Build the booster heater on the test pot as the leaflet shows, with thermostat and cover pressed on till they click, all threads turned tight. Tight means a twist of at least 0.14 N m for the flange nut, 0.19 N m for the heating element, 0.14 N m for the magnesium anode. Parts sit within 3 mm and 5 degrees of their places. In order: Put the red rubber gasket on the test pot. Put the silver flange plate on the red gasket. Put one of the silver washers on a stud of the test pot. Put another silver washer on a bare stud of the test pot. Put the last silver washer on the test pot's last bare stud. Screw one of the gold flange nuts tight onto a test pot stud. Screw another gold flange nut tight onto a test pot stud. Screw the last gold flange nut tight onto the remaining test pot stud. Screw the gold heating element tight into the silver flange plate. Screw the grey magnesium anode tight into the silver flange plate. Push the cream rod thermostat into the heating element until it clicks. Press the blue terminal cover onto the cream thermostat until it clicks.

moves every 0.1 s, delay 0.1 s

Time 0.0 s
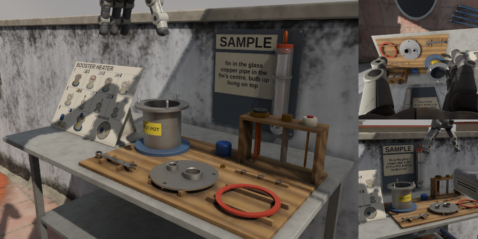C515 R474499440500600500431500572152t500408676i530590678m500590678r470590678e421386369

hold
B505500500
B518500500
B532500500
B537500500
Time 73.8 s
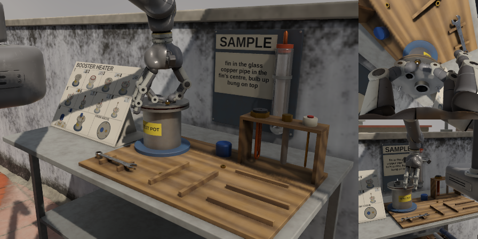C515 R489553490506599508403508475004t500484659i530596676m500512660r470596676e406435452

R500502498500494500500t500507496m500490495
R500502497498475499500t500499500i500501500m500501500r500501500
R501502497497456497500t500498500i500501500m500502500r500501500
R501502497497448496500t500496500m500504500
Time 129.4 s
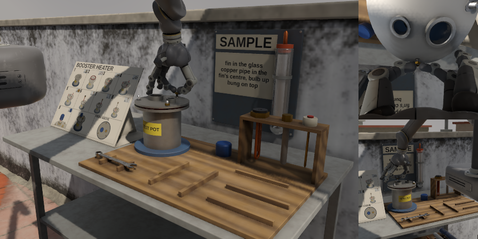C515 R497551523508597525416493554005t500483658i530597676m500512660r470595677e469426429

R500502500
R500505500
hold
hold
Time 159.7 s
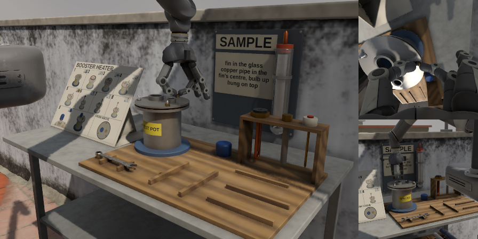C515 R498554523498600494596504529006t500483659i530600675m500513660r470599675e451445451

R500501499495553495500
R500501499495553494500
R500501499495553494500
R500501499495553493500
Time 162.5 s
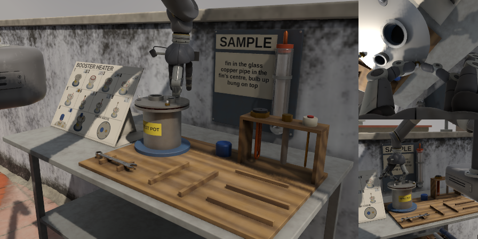C515 R497554524493600499490500600013t500481658i530620661m500517660r470623659e463443444

R500499499503472502500i500504496
R500499499501491501500i500504496r500503497
Ri500503497
hold
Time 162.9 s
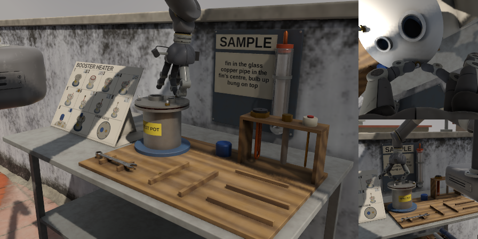C515 R497554524491600500465497594013t500481658i530620661m500517660r470622659e465443443

hold
Ri500503497
Rt500504500i500506495m500496500r500502498
Rt500505500m500495500
R500500501500501499500t500505500m500495500
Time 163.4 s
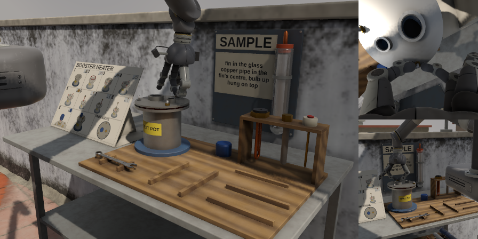C515 R497554524491600500466497594008t500483659i530622660m500514660r470622660e465443443

R500500501500502499500t500500499m500495500r500503497
R500501501500506500500t500504497m500493496r500503498
R500501500498523499500t500513491i500497503m500481487r500499500
R500501500496541497500t500521485i500493506m500471477r500496504
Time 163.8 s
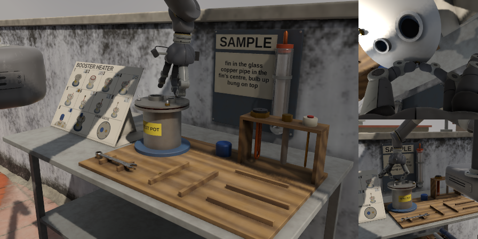C515 R497554524492600500482499598007t500482659i530624658m500513660r470622660e463442444

R500501500495549497500t500523484i500491508m500467474r500492506
R500501500496550497500t500524483i500492506r500492506
R500501500496551496500i500491506m500466474r500492506
R500501500496551496500i500494504r500492505
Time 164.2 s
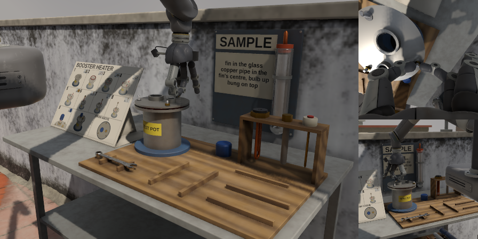C515 R497554524496600497556504583006t500483659i530610669m500513660r470613666e456443448

R500501500497550496500r500492505
R500501500497550496500m500466473r500492505
R500501500496550496500i500503498r500492505
R500501500496550496500r500492504
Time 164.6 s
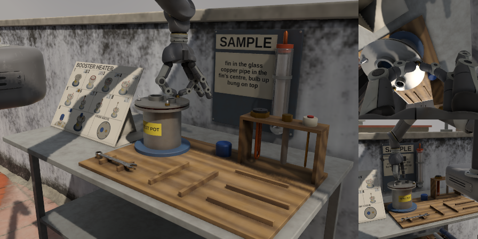C515 R498554523499600493598503520006t500483659i530604673m500513661r470603673e450445451

R500501500496550495500
R500501500496546495500r500496502e486514510
R501501500498528496500r500496501
R501501500499510498500
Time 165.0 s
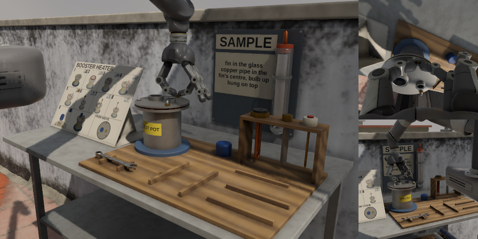C515 R497554523499599489591496459006t500483659i530604673m500513661r470596676e445449455

hold
hold
R500500500500500500500
hold
hold
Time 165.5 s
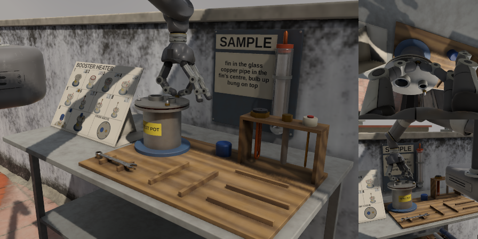C515 R497554523499599489590496457006t500483659i530604673m500513661r470594676e445450455

hold
R501501500503499500500t500520486m500469476
R501502499506495500500t500509495i500501499m500485492
R501502499507478501500t500499500i500501500m500500501
R501502500506459501500t500498500m500502500
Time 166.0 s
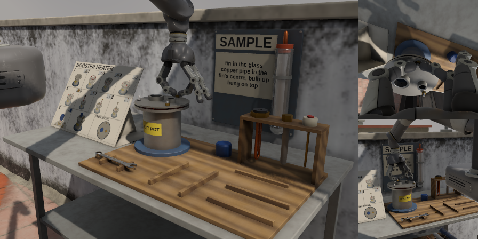C515 R497554523500600495594498465006t500483659i530602674m500513661r470594676e445444452

R501502500504451501500t500496500i500502499m500504500
R500501500501449500500t500496500m500505500
R500500501500450500500i500503498m500504500r500504498
R500499501500450500500i500503498r500506498
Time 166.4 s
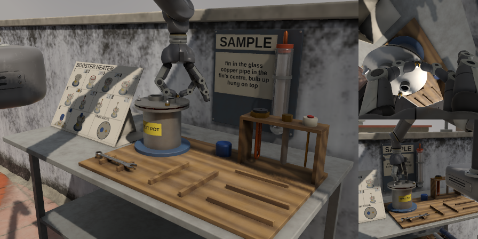C515 R497554523500600500592500538013t500480659i530605672m500517661r470594676e451440449

R500499500500450500500t500501499i500511492m500500499r500517491
R499499500500450500500i500511492r500519489
R499500500500450500500i500511492m500499499r500519488
R499500500500450500500t500501500i500510492r500513490
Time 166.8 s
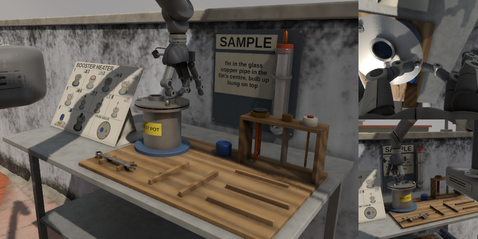C515 R497554524500600500539500592014t500480658i530615665m500517661r470613666e456439446

R499500500500450500500t500501500i500508493r500508494
R500500500500454500500t500501500r500503497
R500500500500472500500r500505496
R500500500500491500500i500504497r500505496
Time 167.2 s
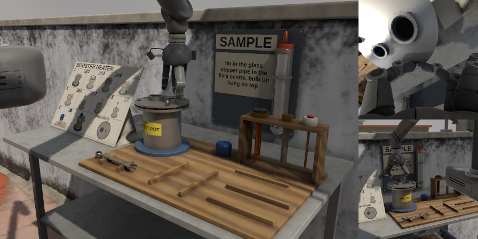C515 R497554524500600501470500595013t500481658i530622660m500517660r470621660e461439444

hold
Ri500502498r500501499
R500500499499500501500t500504500i500501499m500496500
Rt500505500m500495500
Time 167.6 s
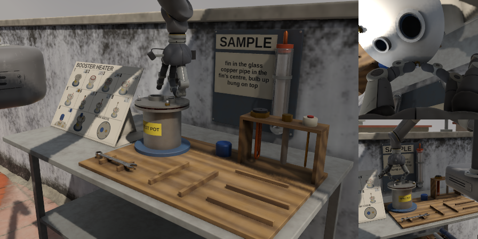C515 R497554524500600500467500594012t500481658i530625657m500517660r470623658e461440444

Rm500495500
R499499500500501500500t500499500m500495500
R499500500500502500500t500502498i500498502m500495497r500500499
R500501500500503500500t500504498i500496503m500494497r500499501
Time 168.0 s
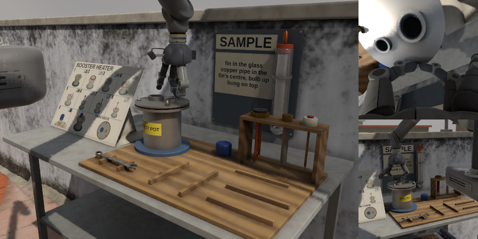C515 R497554524500600500468500595006t500483659i530625657m500513661r470623659e461440444

R500501500500504500500t500505498i500495504
R500500500500505500500t500505498i500495504m500494497r500500499
R500501500500507500500i500496503m500493496r500499500
R501501500500518500500t500506497i500496503m500492496r500498501
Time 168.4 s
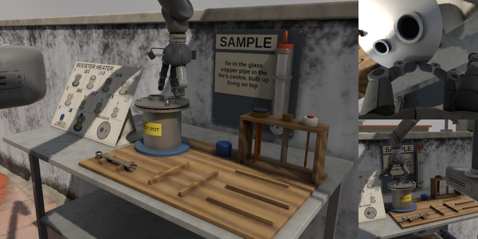C515 R497554524500600500474500597006t500483658i530619661m500513661r470620661e460440444

R501501500500530500500m500491495r500496504
R501501500499535500500t500507496i500498502m500490494
R500501500499536500500i500498502m500489494r500495504
R500501500500537500500t500508495i500498502r500501499
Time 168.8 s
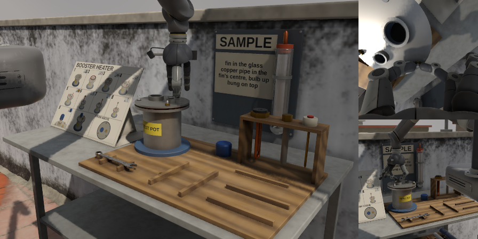C515 R497554524499600499518501598007t500483659i530616664m500513661r470617664e457440446

R500501500500537500500i500497502m500488493r500502498
R501501500500536499500t500509495i500498501m500487493r500499500
R500501500500536499500
R500501500500536500500t500510495i500499501m500486493r500495503
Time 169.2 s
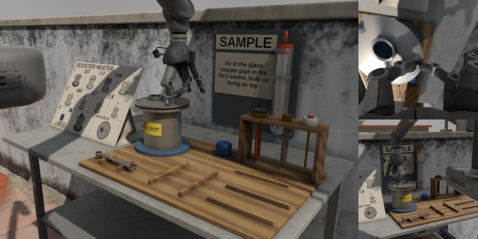C515 R497554523500600500568500573006t500483658i530613666m500513660r470615664e453440448

R500501500500533500500
R501501499500521500500t500511494i500498501m500484491r500497502
hold
Rt500512492i500498501m500483489r500498502
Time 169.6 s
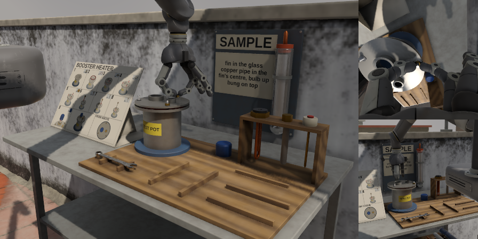C515 R497554523500600500591500541007t500483659i530611667m500513661r470611667e451440449

hold
R500501500500502500500t500513492i500498501m500481488r500498502
R500501500500514500500
R501501499499527500500
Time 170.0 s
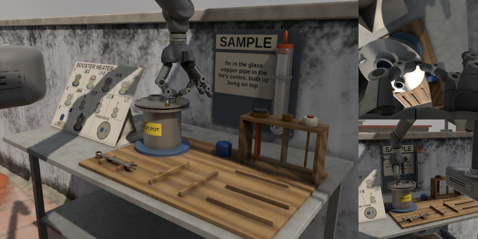C515 R497554523500600500593500537007t500483659i530609668m500513661r470610669e451440449

R501501499499533500500t500514491i500499501m500479487
R500501500500531500500
R500501499500519500500t500515490i500498502m500479486
hold
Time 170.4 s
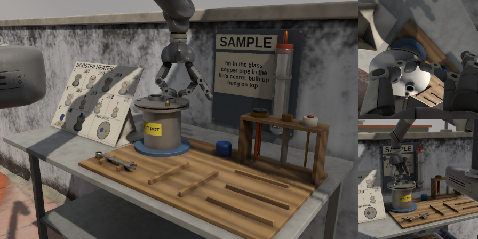C515 R497554523499600500600501493005t500484659i530608669m500512660r470609669e448441450

R500501500500501500500t500515490i500497501m500478485r500499500
hold
Rt500516489i500498501m500477484r500498501
R500501500500502500500m500476484r500496502
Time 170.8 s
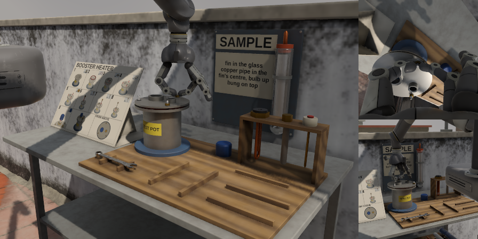C515 R497554523499600500600501491005t500484658i530605671m500512660r470608670e448441450

R500501499500513499500
R500501499499524499500t500517488i500498501m500475482r500496502
R500501499497530500500
R500501500496529500500t500518488i500498501m500474482r500498501
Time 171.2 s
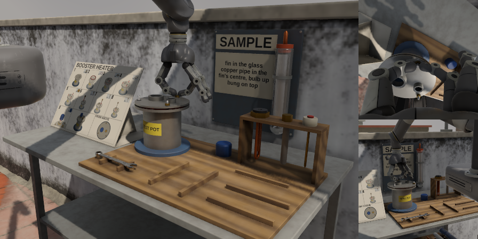C515 R497554523499600498592500461005t500484658i530603672m500512660r470603672e445443452

R501501500497518499500i500498501m500473481r500498501
Rt500519487m500472480r500498501
R501501499500501500500
Rt500520486i500498501m500471478r500498501
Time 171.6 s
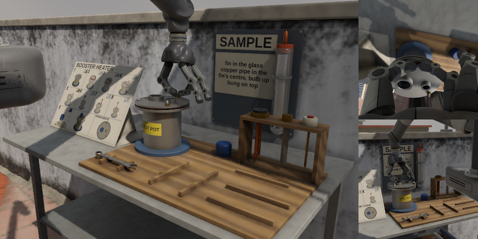C515 R497554523499600496585498447005t500484658i530601673m500512661r470601673e444445453

Rt500515490m500477484
R501501499500499500500t500505497i500499500m500491496r500500501
R501501499501495500500t500499500i500501499m500501500r500501499
R501501499502476500500t500498500m500502500
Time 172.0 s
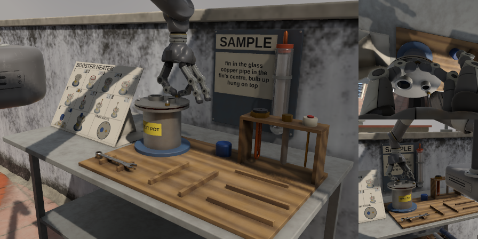C515 R497554523500600496587499450005t500483658i530600673m500512661r470601673e444444453

R501501500503456501500t500496500m500504500
R501501501503447501500m500504500r500501500
R500500501501446501500t500497500m500503500
R499499501500446500500
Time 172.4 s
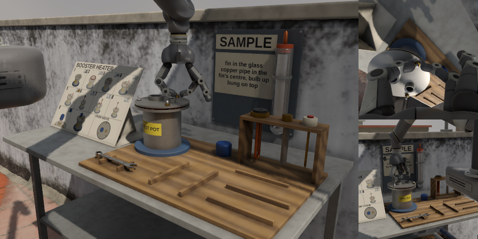C515 R498554523500600499597501523013t500480658i530601672m500516660r470602673e450441449

R499499501500447500500t500501500i500508496r500507496
R500499500500447501500i500512493r500515491
R500499500501446501500i500514491r500516489
R500500500501446501500i500513491r500513490e510499495
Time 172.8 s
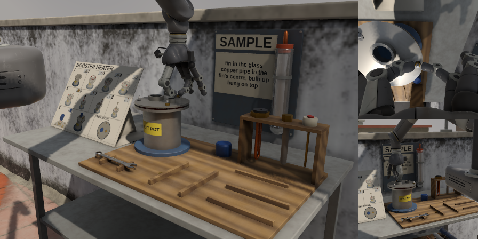C515 R497554523500600500549500587013t500480658i530612666m500517661r470615665e456440446

R499500500500451500500i500510493r500508493
R499500500500470500500i500507494r500506495
R500500500500490500500i500504497
hold
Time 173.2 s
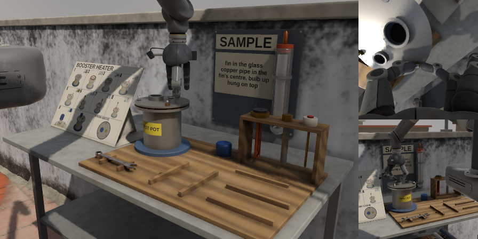C515 R497554523500600500503500600013t500480658i530623658m500517661r470624657e458440445

hold
R500500501t500505500m500495500
R500500501500501500500m500494500
Rt500505499m500494499
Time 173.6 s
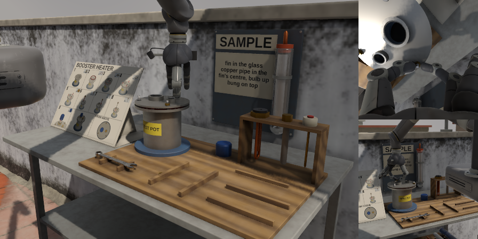C515 R497554524500600500504501600007t500483659i530624657m500513661r470624657e458440445

R500500500500501500500t500499499m500498499
R500500501500503500500t500503498i500499501m500495497r500498502
R500500500500506500500i500497502m500494497r500496503
R500500500500516500500t500504498m500495498r500496503
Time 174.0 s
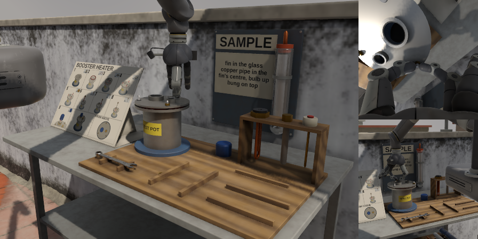C515 R497554524500600500509500600006t500483658i530623658m500512660r470623659e458440445

R500501500500526500500i500497503r500497503
R500501500500530500500t500505497i500496503m500494497r500497503
R500501500500529500500t500506497i500495504m500493496r500496503
R500501500500518500500m500492495r500499501
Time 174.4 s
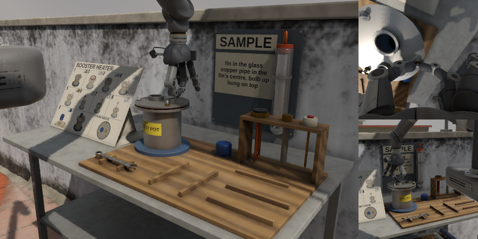C515 R497554524500600500549500587007t500482659i530618663m500513661r470618663e455440447

Rt500507496i500497502m500491495r500499500
Rm500490495r500498501
hold
R501501500500502500500t500508496i500498501m500488494r500497502
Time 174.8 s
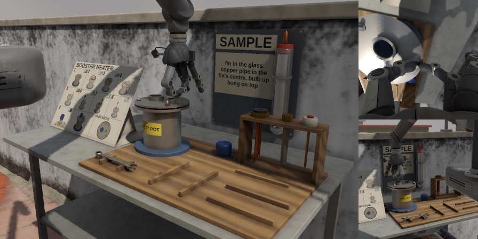C515 R497554524500600500553500585007t500482659i530615665m500513660r470616664e455440447

R501501500500514500500
R501501499500527500500t500509495i500498502m500487493r500497502
R500501499500533500500
R500501500500532499500t500510494i500498502m500486492r500498502
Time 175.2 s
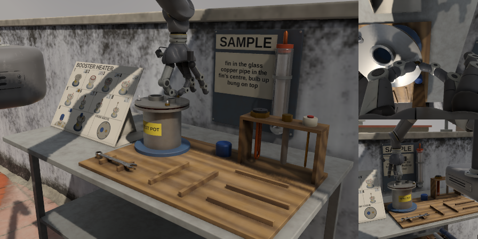C515 R497554524500600500579500562006t500483658i530613666m500512660r470613666e452440448

R501501500500520500500
R500501500500506500500t500510494i500498501m500485491r500498502
hold
Rt500511493i500498501m500484490r500499500
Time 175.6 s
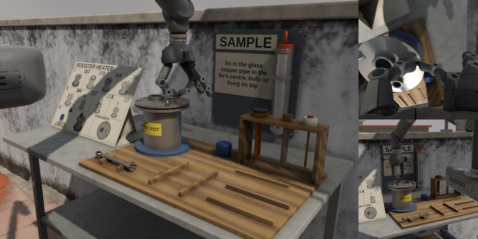C515 R497554524500600500588500547005t500483658i530610668m500512660r470611668e451440449

R500501500500502500500
R500501500500515500500t500512493m500482489r500499500
R501501499500528500500i500498501r500498501
R501501499499533500500t500513492m500481488r500497502
